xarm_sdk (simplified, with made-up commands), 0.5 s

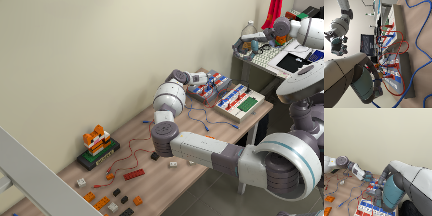R 636 -399 272, 0 57 -82, 100 1 0, 6, tips 24 39 134, 26 78 135, 9 54 92. L 818 -286 113, 52 -63 -58, 71 70 -12, 0, tips 24 -43 134, 28 -68 136, 9 -56 78. Camera -244 1157 1560, 50 -54 -68, -74 -67 -1
right.set_servo_cartesian([635.9, -399.1, 271.7, 179.8, -35.1, 90.7])
right.set_gripper_position(43)
right.move_thumb(24.5, 39.5, 133.6)
right.move_index(26.5, 77.5, 135.2)
right.move_middle(8.9, 54.4, 92.3)
left.set_servo_cartesian([818.2, -285.9, 113.0, -167.9, 53.5, 144.3])
left.set_gripper_position(0)
left.move_thumb(24.5, -43.2, 133.6)
left.move_index(27.9, -67.8, 136.4)
left.move_middle(8.8, -55.6, 78.1)

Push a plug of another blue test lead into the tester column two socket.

right.set_servo_cartesian([635.9, -399.0, 271.8, 179.8, -35.1, 90.7])
right.set_gripper_position(46)
right.move_thumb(24.4, 39.6, 133.6)
right.move_index(25.8, 76.9, 135.3)
right.move_middle(8.9, 54.4, 92.5)
left.set_servo_cartesian([818.3, -286.3, 78.0, -168.0, 53.4, 144.2])
left.move_thumb(24.6, -48.2, 131.6)
left.move_index(28.1, -61.8, 133.4)
left.move_middle(8.8, -55.6, 79.1)
